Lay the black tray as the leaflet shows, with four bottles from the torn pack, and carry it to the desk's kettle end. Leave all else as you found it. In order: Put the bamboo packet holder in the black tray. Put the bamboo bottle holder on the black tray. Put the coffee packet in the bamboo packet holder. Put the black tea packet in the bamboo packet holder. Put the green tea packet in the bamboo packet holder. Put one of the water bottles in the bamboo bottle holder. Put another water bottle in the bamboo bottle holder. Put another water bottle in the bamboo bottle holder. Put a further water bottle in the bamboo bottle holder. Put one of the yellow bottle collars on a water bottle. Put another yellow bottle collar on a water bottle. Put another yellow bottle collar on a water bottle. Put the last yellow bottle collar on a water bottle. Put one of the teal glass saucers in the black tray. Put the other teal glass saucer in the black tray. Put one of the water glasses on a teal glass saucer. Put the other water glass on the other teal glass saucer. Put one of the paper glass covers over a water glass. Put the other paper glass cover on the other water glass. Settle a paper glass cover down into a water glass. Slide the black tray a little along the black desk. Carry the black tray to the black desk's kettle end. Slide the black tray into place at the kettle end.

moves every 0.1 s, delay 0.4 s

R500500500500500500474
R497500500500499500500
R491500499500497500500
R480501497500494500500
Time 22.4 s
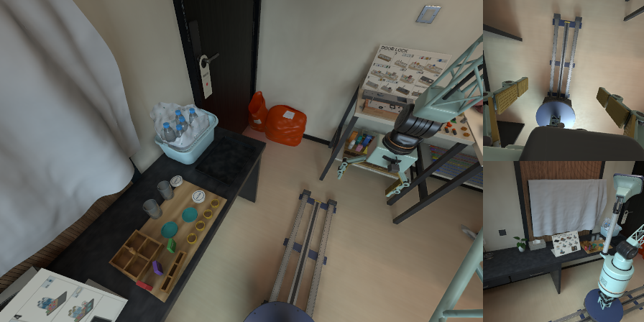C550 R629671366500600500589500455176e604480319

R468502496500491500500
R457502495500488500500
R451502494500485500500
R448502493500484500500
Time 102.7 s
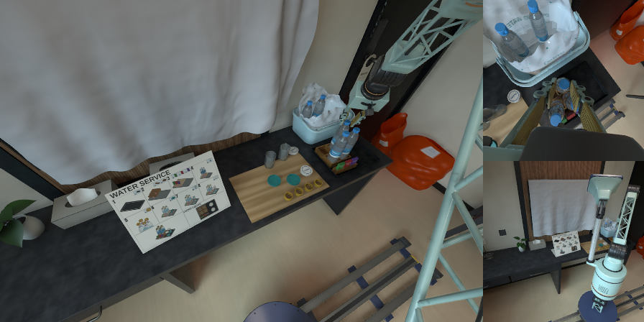C550 R633647446513591539596499471040e593489333

R473492535496497501500
R469500541496497501500
R468501542496497501500
R468501541497497501500
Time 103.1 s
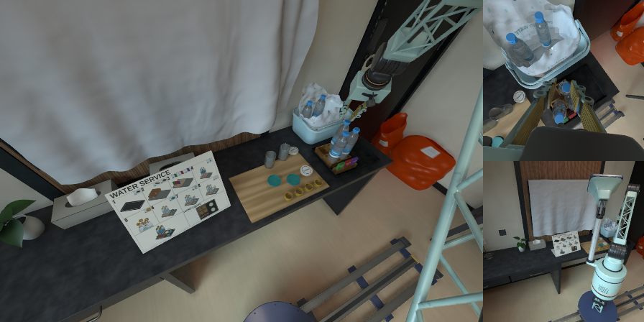C550 R629638452511592537596499473044e590487333

R469502541497496501500
R469501541497496502500
R469501541498497502500
R471502538498497501500
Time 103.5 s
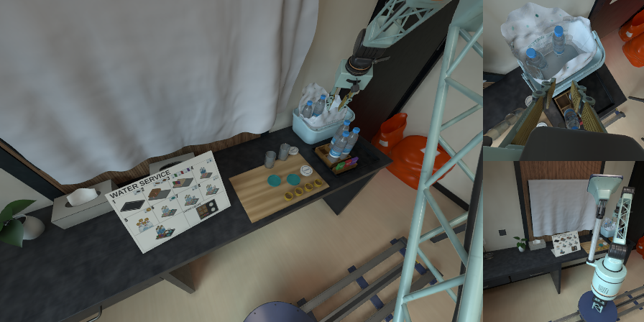C550 R615638469508595531597499477044e584498344

R476501532499497501500
R483501523500498501500
R490501514501499501500
R495501507501499501500
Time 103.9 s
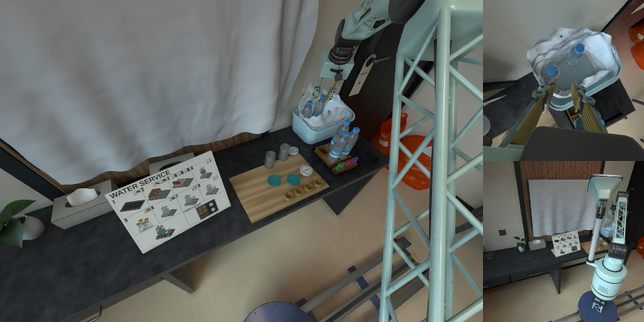C550 R602638485505597525598499482044e578513356

hold
R500501500
hold
hold
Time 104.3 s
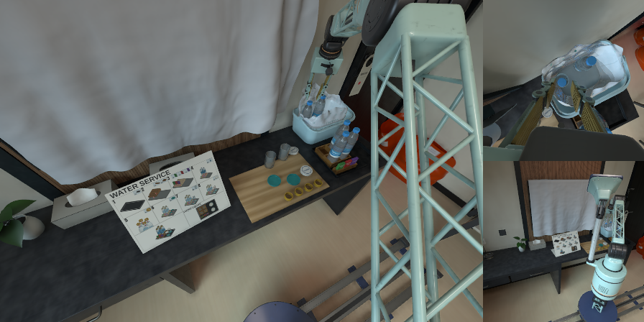C550 R597639492504597523599500484044e576521361

R500505501
R500510501
R500518502
R499521502
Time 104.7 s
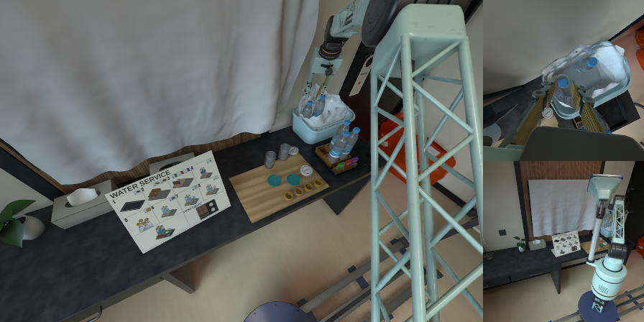C550 R597639492504597524599500484044e576521361

R499519502
R499514501
R500506500
R500502500
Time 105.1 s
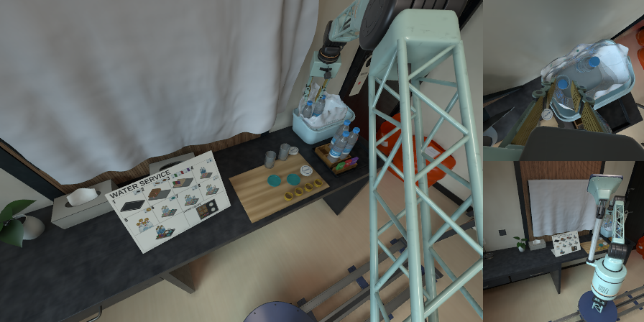C550 R597645493504597524599500484044e576524363

hold
R500500500500500500481
hold
hold
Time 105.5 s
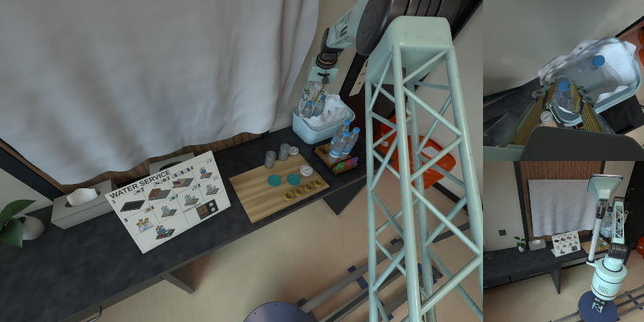C550 R597649493504597524599500484044e576526364

hold
hold
hold
R500500500500500500495
hold
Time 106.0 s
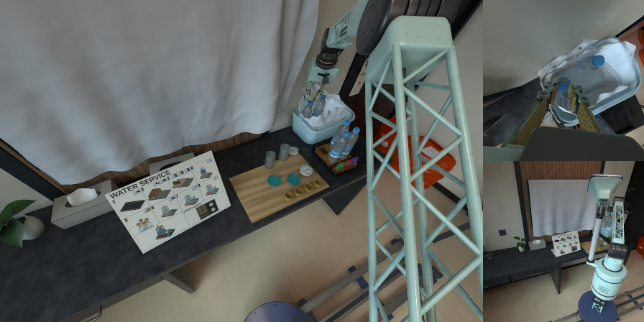C550 R597649493504597524599500484028e576526364

hold
hold
hold
hold
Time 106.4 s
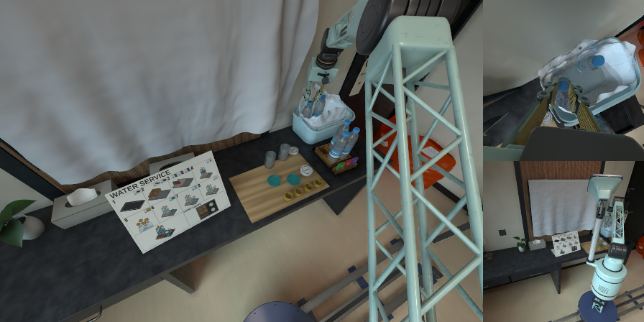C550 R597649493504597524599500484028e576526364

R500493500
R500484500
R500468500
R500454500
R500445500
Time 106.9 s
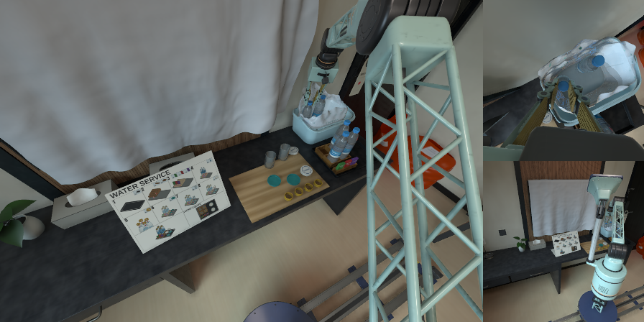C550 R597649493504597524599500484028e576525364

R500441500
R500442500
R500441500
R500441499
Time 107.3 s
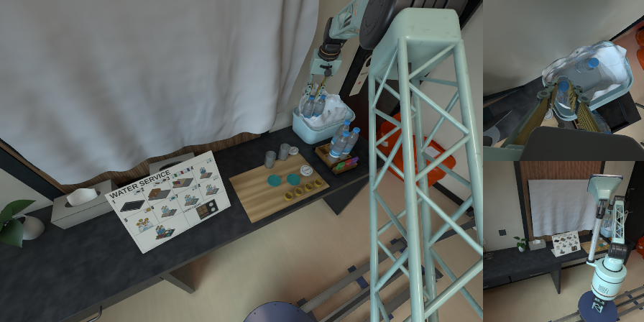C550 R597635493504597523599500484028e575519360

R502444495
R508454481
R515467466
R520483452
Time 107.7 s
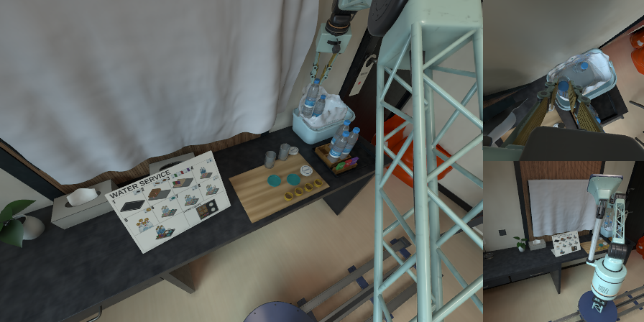C550 R597610493504597523599500484028e575513357

R522493446
R522500445
R522501446
R522501446
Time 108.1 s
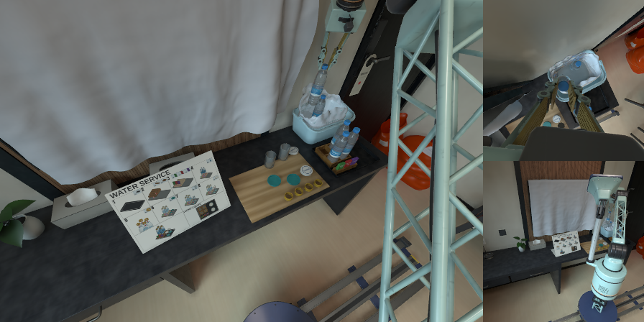C550 R601594483504597525599500484028e577496344

R522502447
R520510451
R517523458
R510540475
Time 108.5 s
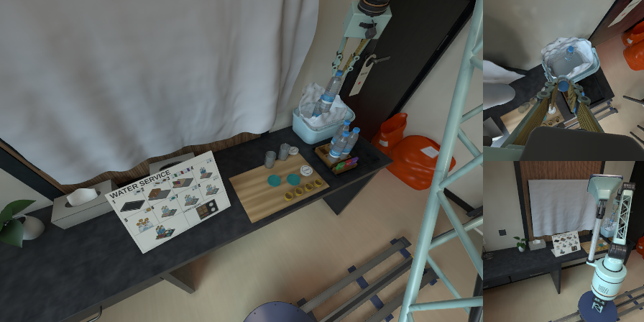C550 R610594460504596527599501484028e580478326

R504551490
R500557500
R499557500
R499552500
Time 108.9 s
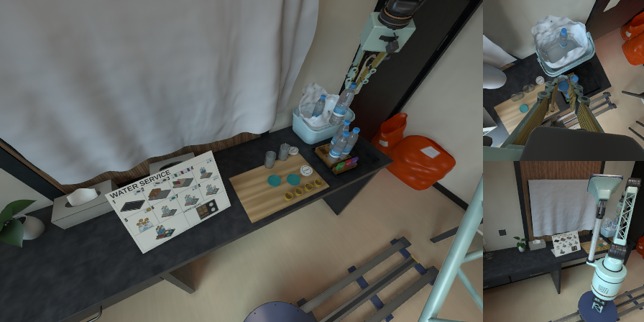C550 R618601441504596526599501484028e583472317

R500546499
R500533499
R500520499
R500508499
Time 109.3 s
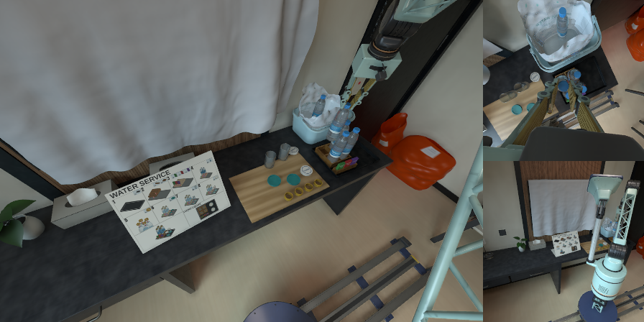C550 R619625440504597524599500484028e586480326

R500503500
hold
hold
hold
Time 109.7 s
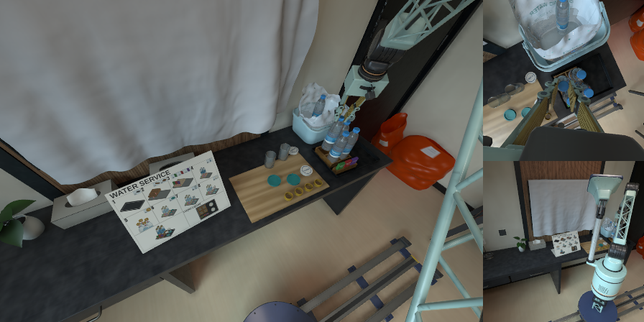C550 R619638440504597524599500484028e587485331

R500500502
R500503503
R500509502
R500513500
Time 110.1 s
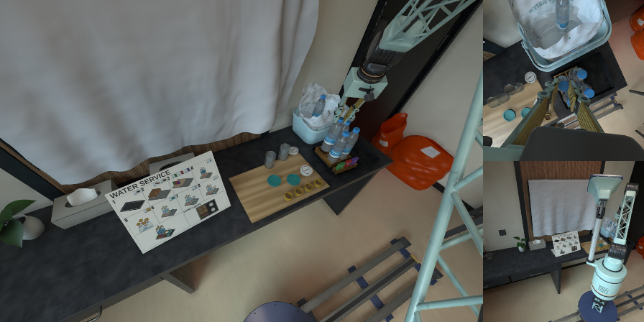C550 R619639440504597524599500484028e587485331

R500516499
R499517498
R500513499
R500508500500500500512
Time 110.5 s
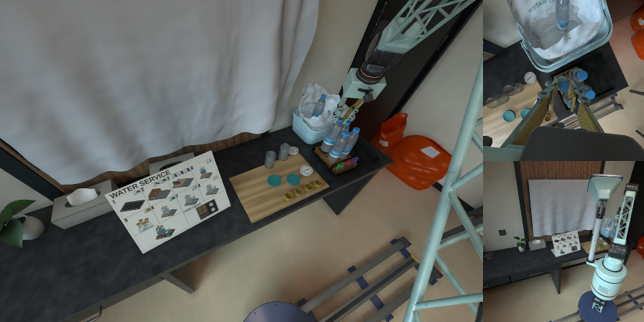C550 R619641441504597524599500484028e588487333

hold
hold
hold
hold
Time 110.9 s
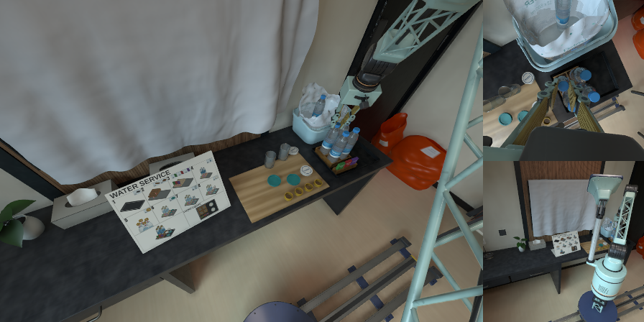C550 R619648441504597524599500484028e589489335

hold
R500494499
R499487498
R496478490499501500500
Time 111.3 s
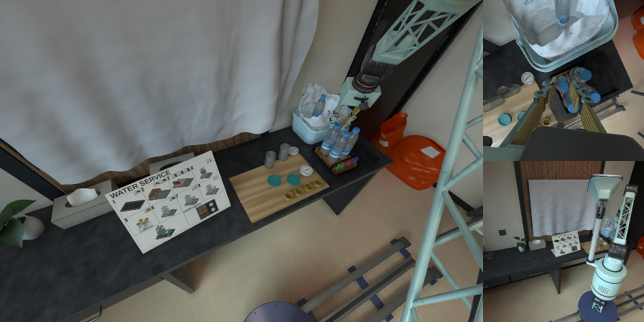C550 R619648441504597524599500484040e589489335

R491476479497502501512
R485484465496503501500
R482496455495504502500
R480507451493505502500
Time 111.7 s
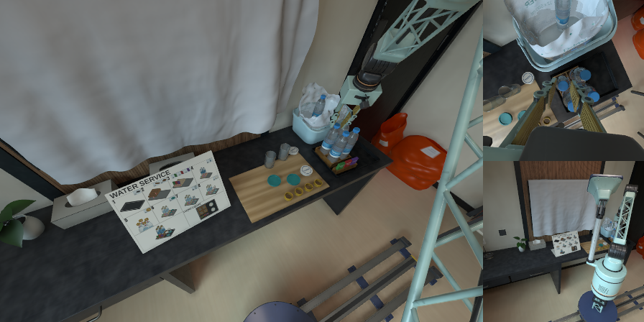C550 R618644440504597524599500484040e587486332

R480513451492505502500
R479521454492505502500
R480527456492506502500
R482532458492506502500
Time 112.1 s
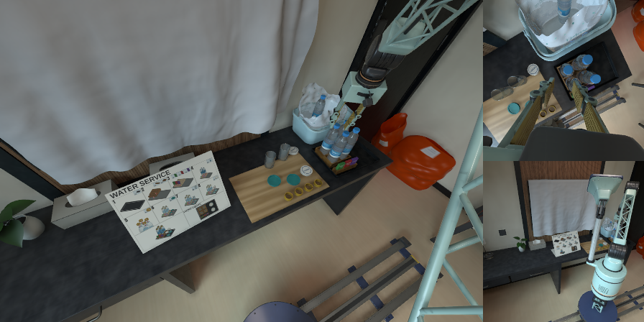C550 R612639425503598520598501479052e584477324

R484536461493505502500
R486541465493504502500
R487544470494504502500
R489547476495503502500
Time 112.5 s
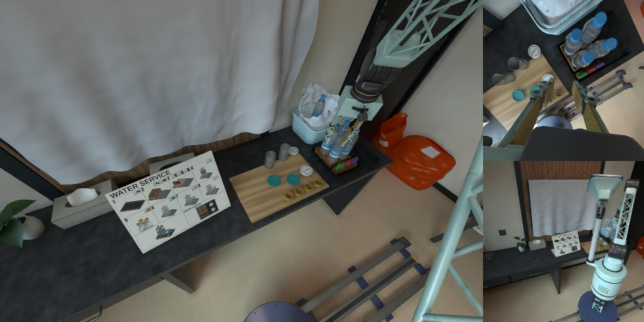C550 R604648406503599511596501471052e581476322

R492549481496502502500
R495548489
R498542494499501500500
R499530498
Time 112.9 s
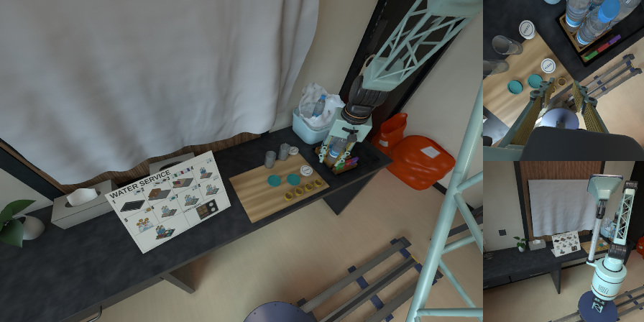C550 R598666392501600503593500464052e582483330

R499519500
R500508500500500500500
R500503500
hold
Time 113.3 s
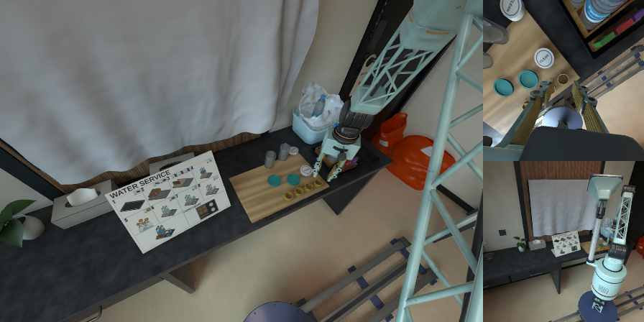C550 R597685388500600500593500463052e584494340

hold
R500507500
R500514500
R499517500
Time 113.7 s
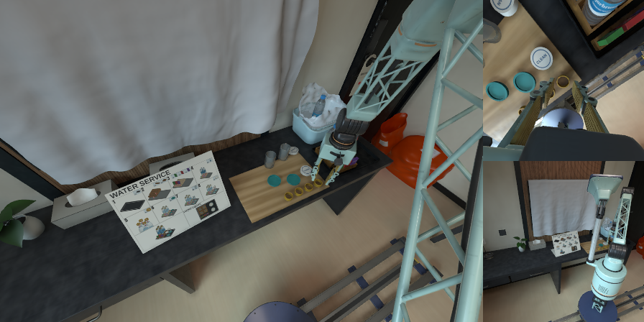C550 R597688388500600500593500463052e584496342

R499515499
R499509500
hold
R500499500
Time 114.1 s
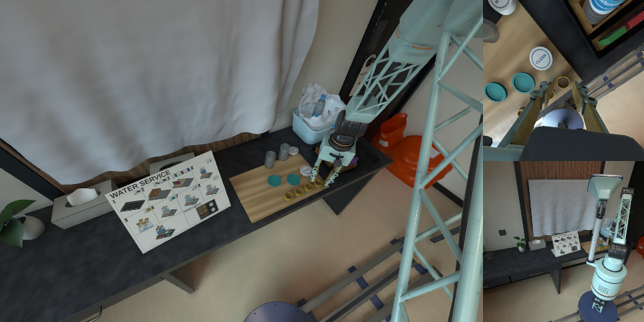C550 R597692388500600500593500463052e585499344

R500500500500500500485
hold
hold
hold
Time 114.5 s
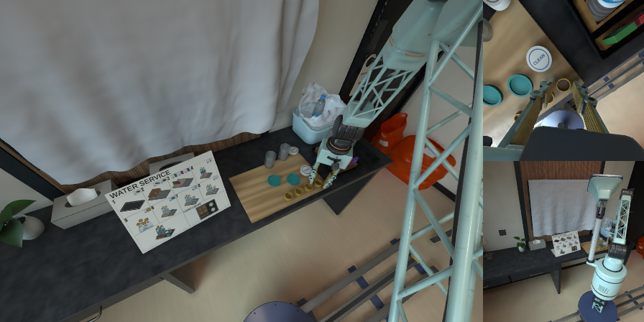C550 R596695388500600500593500463052e585501346

hold
hold
hold
hold
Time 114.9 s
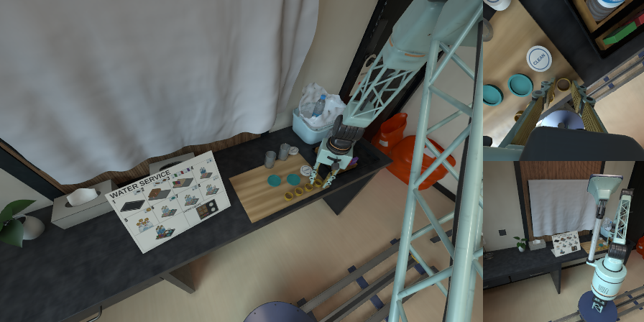C550 R596695388500600500593500463037e585501346

R500493500
R500484500
R501470500
R501459501
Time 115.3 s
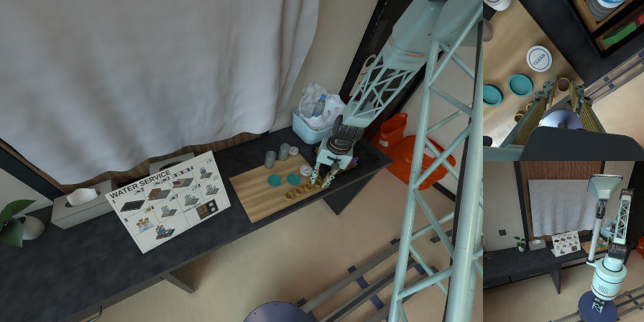C550 R596695388500600500593500463037e585501346

R503449505
R506445509
R510447515
R514449521
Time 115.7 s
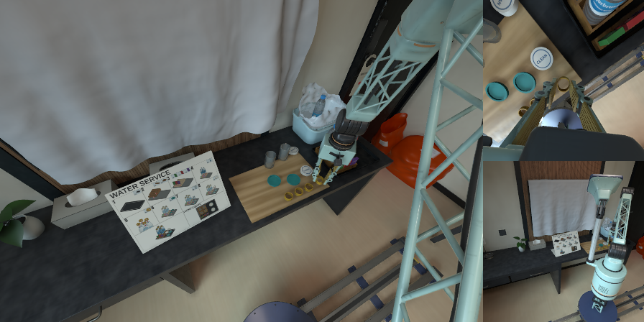C550 R596684388500600500593500463037e584492339

R518454528
R521458532
R523463536
R525467540
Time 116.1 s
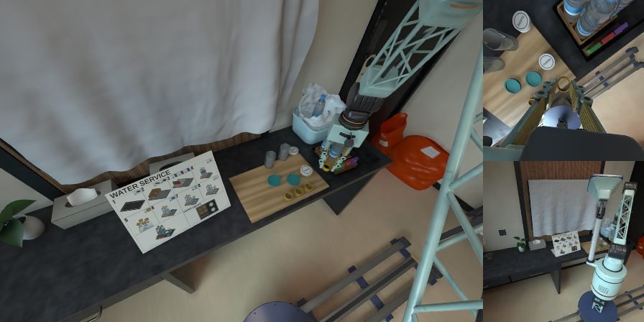C550 R600661394500600501593500463037e582480328

R528472543
R529477545
R530482547
R531487548
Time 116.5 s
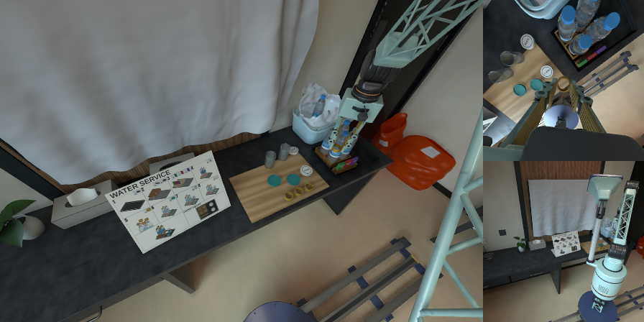C550 R609644408500600500593500463037e585480326

R532493549
R532498549
R529504545
R525510538
